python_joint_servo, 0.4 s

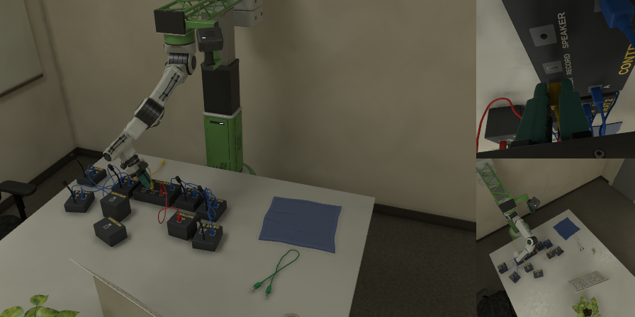R joints -9 80 137 96 -76 -78 173, 622 -75 99, -1 54 -84, -100 -1 0, 14. Torso joints 561. Base. Camera 2133 1022 1314, -79 -33 -51, -37 93 -3
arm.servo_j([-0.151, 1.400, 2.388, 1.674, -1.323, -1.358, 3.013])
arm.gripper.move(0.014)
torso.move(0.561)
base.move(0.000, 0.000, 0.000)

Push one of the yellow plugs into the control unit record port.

arm.servo_j([-0.134, 1.393, 2.408, 1.651, -1.329, -1.334, 3.013])
arm.gripper.move(0.000)
